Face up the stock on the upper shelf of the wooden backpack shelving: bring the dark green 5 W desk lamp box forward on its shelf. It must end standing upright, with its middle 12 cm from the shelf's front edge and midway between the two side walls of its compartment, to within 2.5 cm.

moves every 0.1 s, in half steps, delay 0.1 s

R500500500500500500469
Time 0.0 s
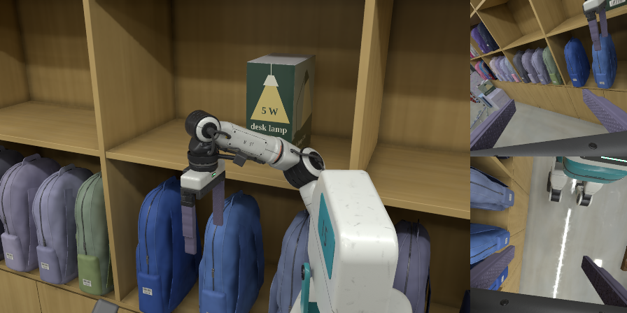C520 R485633478500600500460500408128e544600507 L444615385469534589594526523128e469663299

R497500487494500500500
R491498465487502498500e495492486
R481498442478504496500e487492479
R474494422469506495500e477502483
R475492413464506495500e467510486
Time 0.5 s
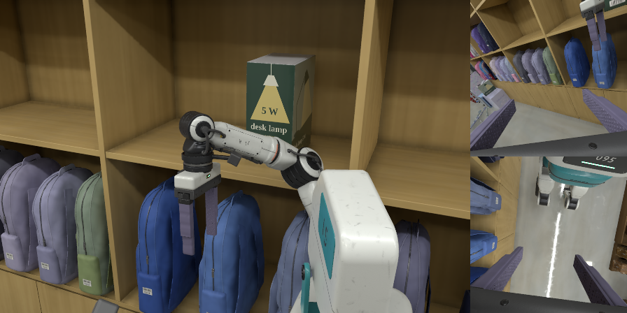C520 R481632467502599484457487411097e541600504 L444615385469534589594526523128e469663299

R476488412462506493500e465512488
R478482413464504492500
R480478416465502491500
R483476422464502489500
R484472427463502488500
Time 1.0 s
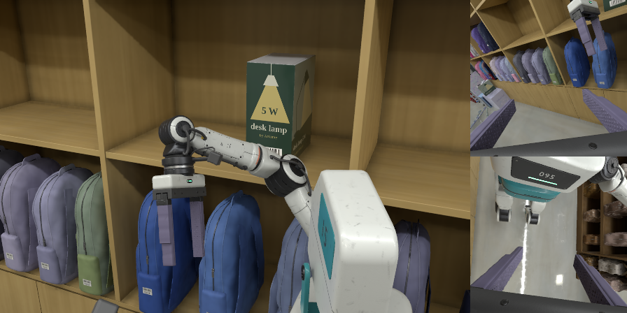C520 R476628445509589455453464420097e533603500 L444615385469534589594526523128e469663299

R485468431464502486500
R488464434467500486500e469516482
R490462437467500486500e468520485
R495458443466498485500e468524488
R498454452464496483500
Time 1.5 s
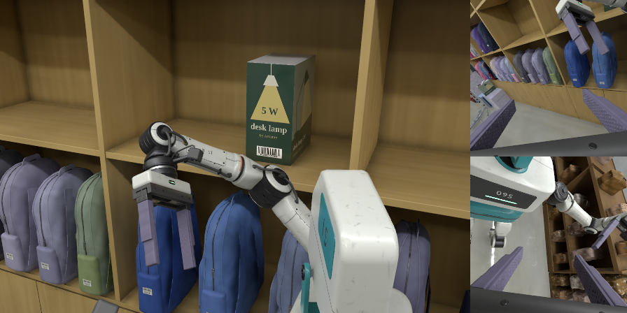C520 R472618427519568429446447434097e523608496 L444615385469534589594526523128e469663299

R500452457466496482500
R503450463469496482500
R505446469469494482500
R509446474467492481500
R513444481469490479500
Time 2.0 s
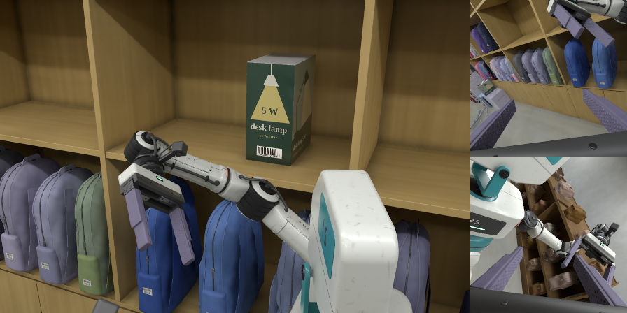C520 R473604417532540414439439449097e515614492 L444615385469534589594526523128e469663299

R515444487470488481500
R518444490470488481500
R521442497472486480500
R524442506473484481500
R525444510473482481500e490514495
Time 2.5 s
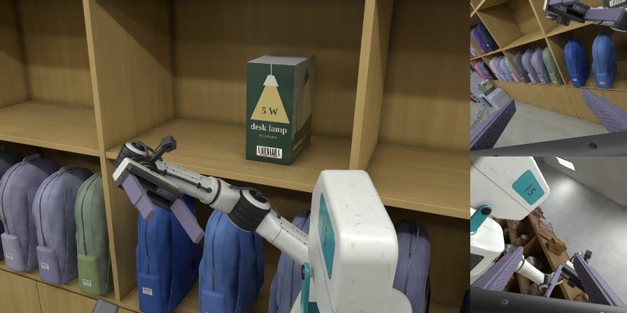C520 R479587415548505413433438459097e509621489 L444615385469534589594526523128e469663299

R529446515474480480500
R533448522477478480500
R534448526477476483500
R535452531478474484500
R537456534480472483500
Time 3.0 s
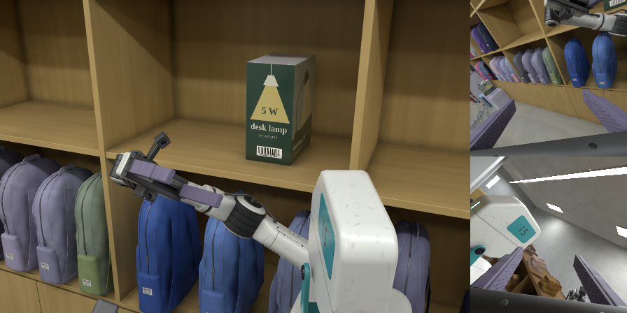C520 R486574420562480425431441459097e507624489 L444615385469534589594526523128e469663299

R540458540481472485500
R539460545481472487500
R541462550482470489500
R541468550485468489500e497512505
R543472553486466491500e498510507
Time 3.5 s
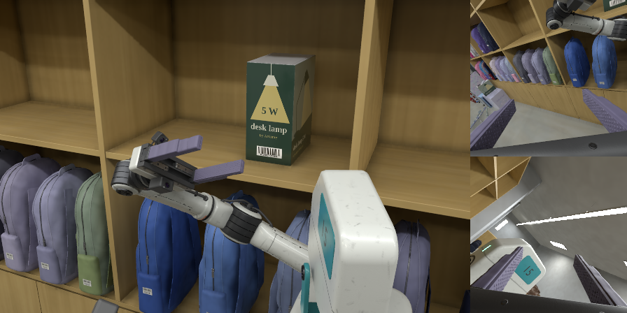C520 R499562433577459452437442449097e505630490 L444615385469534589594526523128e469663299

R544476557486464493500e500514506
R543480561488464495500
R544484563487464498500
R532490546492474499500
R513496521
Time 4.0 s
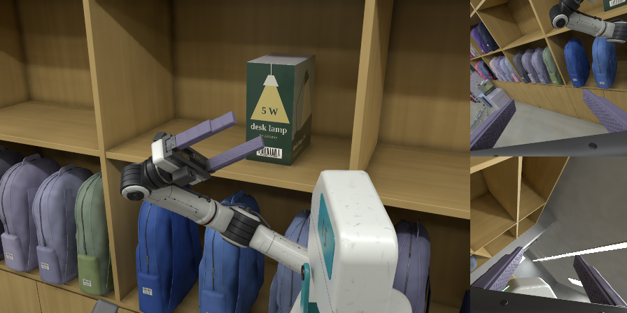C520 R509557447585452481451438438097e505633492 L444615385469534589594526523128e469663299

R501500504499498498500
R500500500
hold
hold
R509498513498492501500
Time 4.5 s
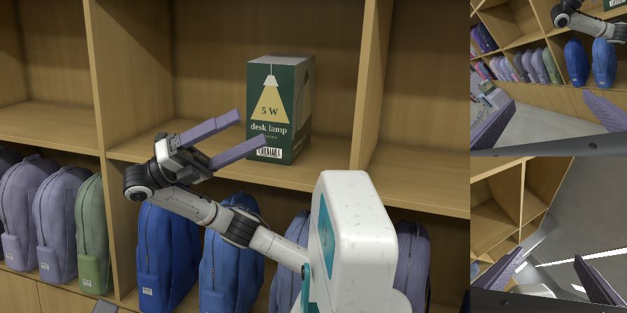C520 R510557449585451483452438438097e504634492 L444615385469534589594526523128e469663299

R524496537494480502500
R537498555493472504500e499508508
R542498567491466505500
R545502573490464506500e493522501
R543506574491464508500e489526494
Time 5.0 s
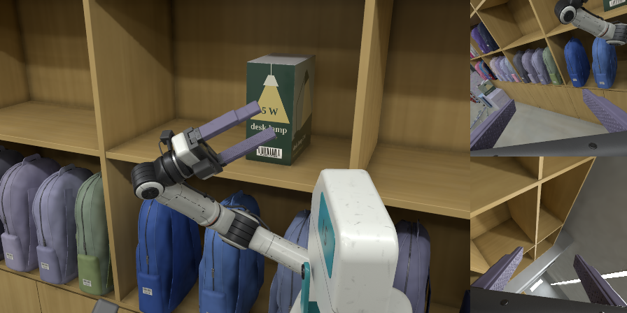C520 R519556462588454506469433433097e504635493 L444615385469534589594526523128e469662299

R543510577492466512500e489526491
R543512577492466515500e489522488
R543516577490466516500e488520484
R543520577489468518500e490518485
R540524576490470519500e489516481
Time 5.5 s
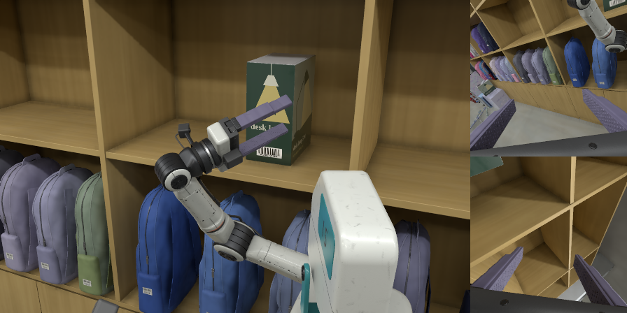C520 R532560485586469541504425434097e501643491 L444615385469534589594526523128e469663299

R540526576491470521500e491510484
R540530576491472524500e493508482
R539532578490474525500e493502480
R536534575488476526500e498494489
R536536575487476527500e503486500
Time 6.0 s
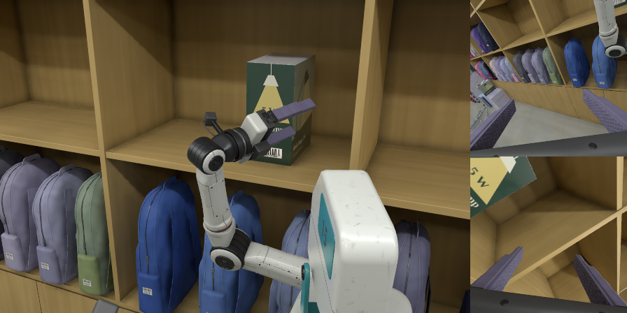C520 R543568506577492563536424446097e499645487 L444615385469534589594526523128e469663299

R537538573488478529500e499488490
R535540573488480529500e497488481
R531542572485482529500e503478495
R532542570485486532500
R534542569485488532500e510466502
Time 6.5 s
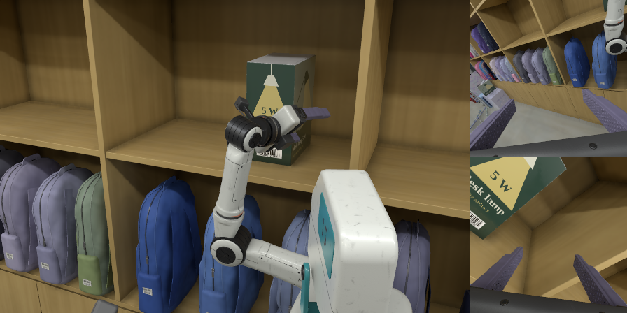C520 R551578524564518575563431463097e500641485 L444615385469534589594526523128e469663299

R532540567485490532500e509462492
R526534557485492529500
R520526544488494523500
R514516528493496514500e507480496
R505506512
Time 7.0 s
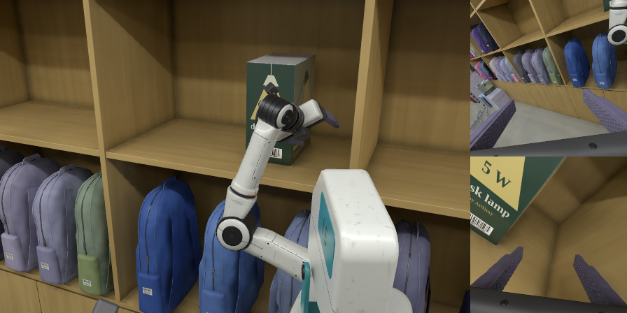C520 R559588540550543575581447476097e503631486 L444615385469534589594526523128e469663299

hold
hold
R501500504500500500500
R514502528498498504500
R529504557498496510500
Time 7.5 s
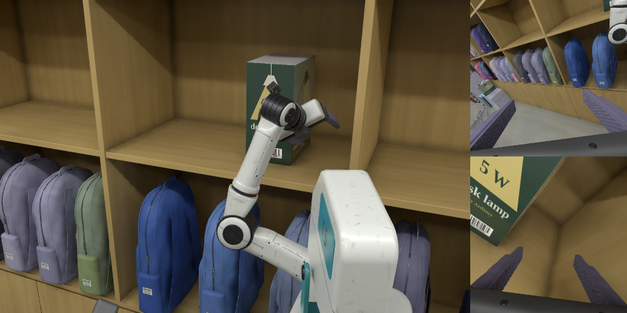C520 R560588543549544575582448477097e504629486 L444615385469534589594526523128e469663299

R538508581499496517500
R542510591498496525500
R540512585499500533500
R537512576502504536500
R532510570502508536500
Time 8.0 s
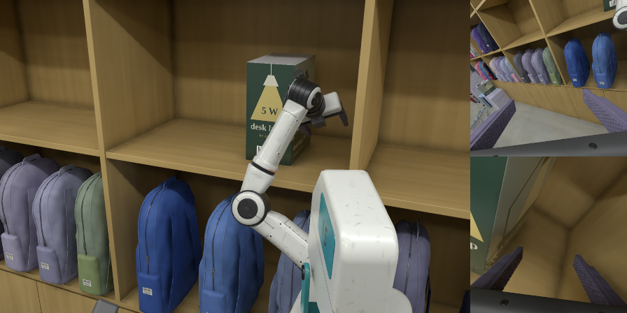C520 R570591563537555575592467479097e512621495 L444615385469534589594526523128e469663299

R528510566502510536500
R525512566499512535500
R524516570498514534500
R520522581494512532500
R518524588489504530500
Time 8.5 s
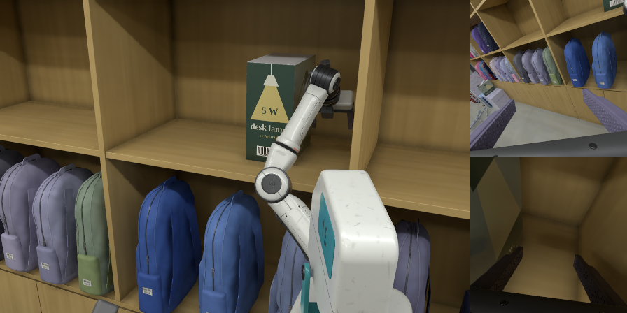C520 R577594582525567570595498468097e526611504 L444615385469534589594526523128e469663299

R513524576488496526500
R505520557493492519500
R494510532498494510500
R488502516
R491498505
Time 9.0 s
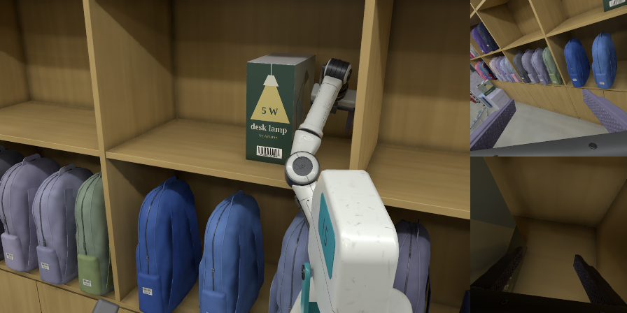C520 R578599598511576565594512470097e544604512 L444615385469534589594526523128e469663299

hold
hold
R493500501
R487498501
R480498496
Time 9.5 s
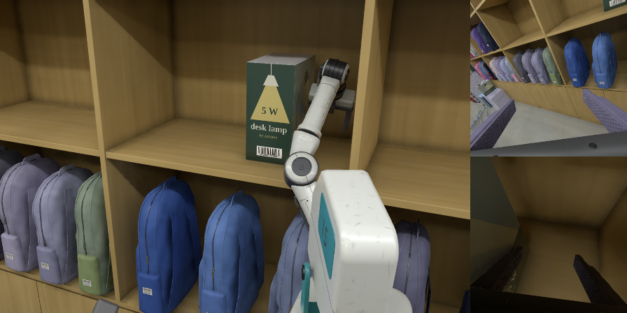C520 R577599598511575565595512470097e544605512 L444615385469534589594526523128e469663299

R472500490
R450500480e467512492
R431500473
R424500471500500500500
R425500472
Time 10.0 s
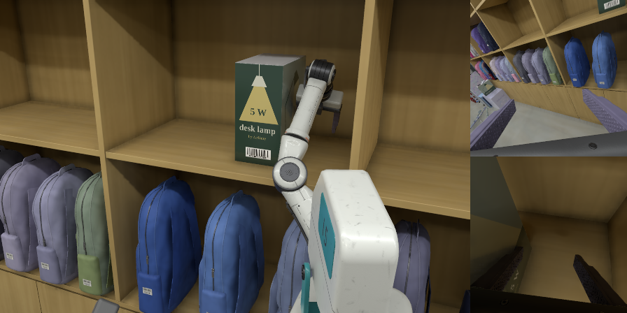C520 R566599594511575565594512469097e536607510 L444615385469534589594526523128e469663299

R427500474498500501500
R425498475
R424498476
R425500481e474502470
R436500484500498500500e481498472
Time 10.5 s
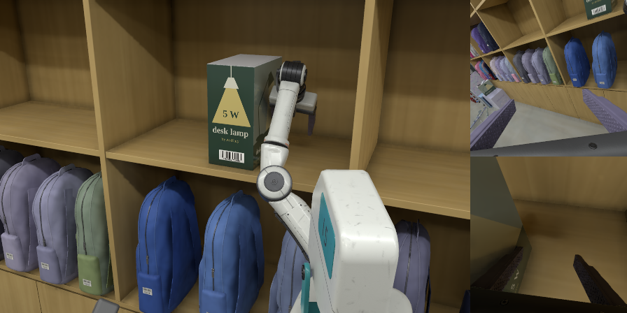C520 R546599588512575565594513468097e526610504 L444615385469534589594526523128e469662299

R446500486e486500481
R462500490500496500500e491500489
R476500494e495500494
R487500498e499500498
hold
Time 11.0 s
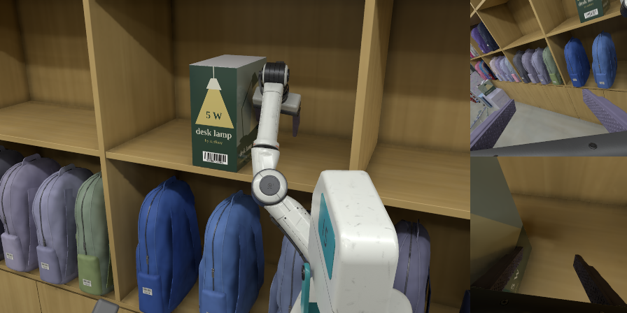C520 R536599585511575565594512469097e523611499 L444615385469534589594526523128e469663299

R497500500
hold
R500500497500500500531
R517494486506500495500
R535488470513500491500
R546482455519504486500
R545480448524508482500
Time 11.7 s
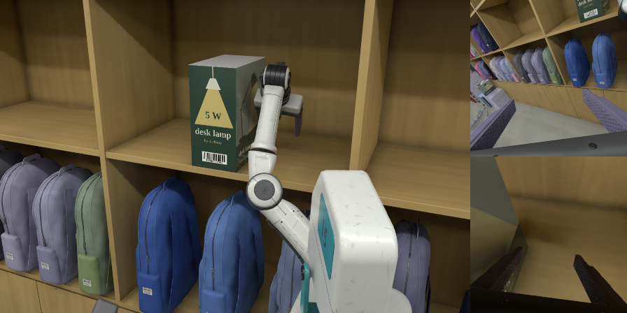C520 R539598582514571569595511470107e518613496 L444615385469534589594526523128e469663299

R534480444525510480500
R522480443525512480500
R510482444524514482500
R497484444525514483500
R488486444528512483500
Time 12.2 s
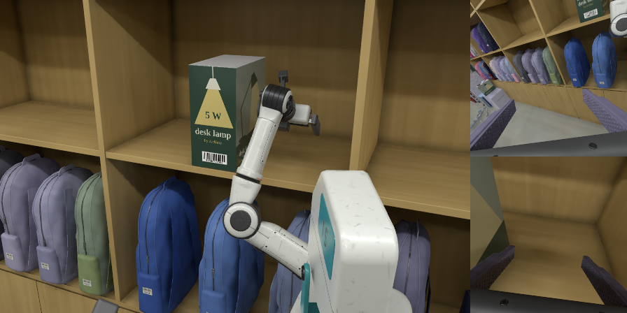C520 R546593567530550581593503464128e505627486 L444615385469534589594526523128e469663299

R481488439528512483500e468578475
R476488433525512483500e478580496
R471490430525510483500e484580500
R466492424524508485500e490578504
R460494421521506487500e494564500
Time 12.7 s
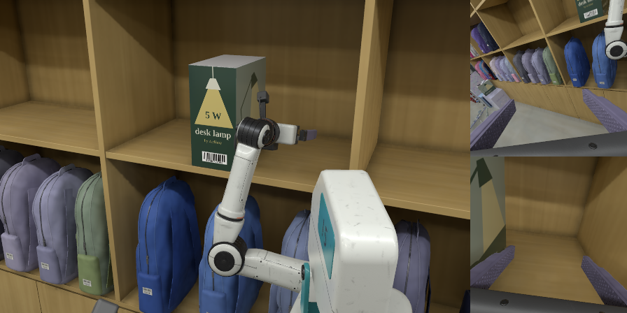C520 R539589547545519588589499455128e497652481 L444615385469534589594526523128e469662299

R466498434515504493500
R475500453507502496500
R489500475
R496502493500500500500
hold
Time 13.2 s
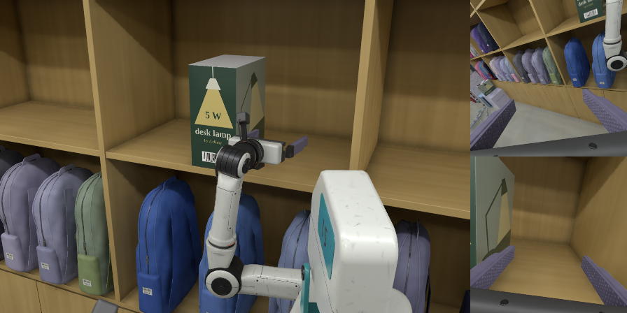C520 R532589534547508588588499453128e496659478 L444615385469534589594526523128e469662299

hold
hold
hold
hold
hold
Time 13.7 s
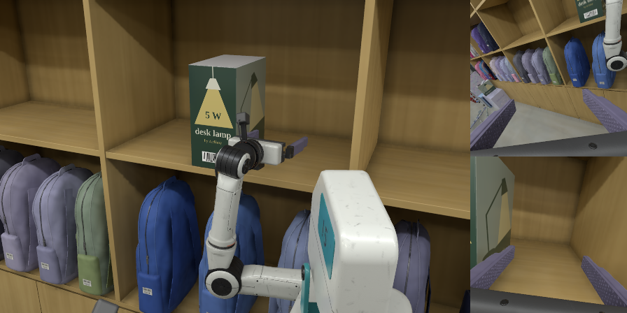C520 R532589534547508588588499453128e496659478 L444615385469534589594526523128e469663299

hold
hold
hold
hold
hold
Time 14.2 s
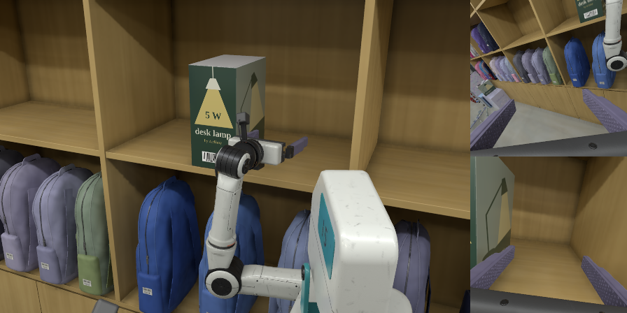C520 R532589534547508588588499453128e496659478 L444615385469534589594526523128e469663299

done
